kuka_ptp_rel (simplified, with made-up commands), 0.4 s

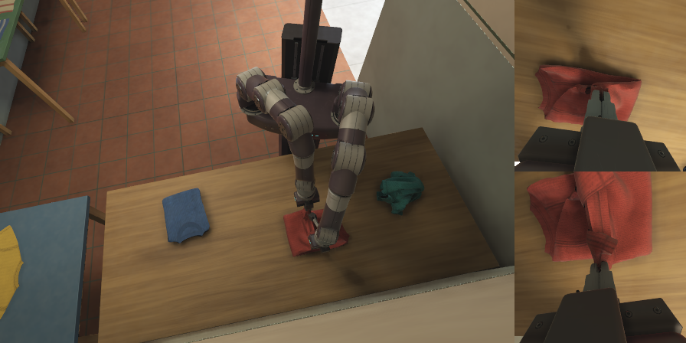R joints -41 63 1 103 44 5 -26, 375 103 909, 8 14 -99, 41 -91 -10, 5. L joints -2 58 25 65 1 32 25, 526 169 911, -1 -1 -100, 41 -91 1, 5. Torso joints 856. Base. Camera 781 56 2073, -41 -16 -90, -22 97 -7

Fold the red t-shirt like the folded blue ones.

R: PTP_REL {A1 -4.27, A2 2.90, A3 -0.32, A4 -3.96, A5 2.04, A6 0.80, A7 2.54}
R: GRIP(4.0)
L: PTP_REL {A1 4.55, A2 -0.28, A3 1.72, A4 1.56, A5 0.02, A6 -2.53, A7 -4.60}
L: GRIP(6.9)
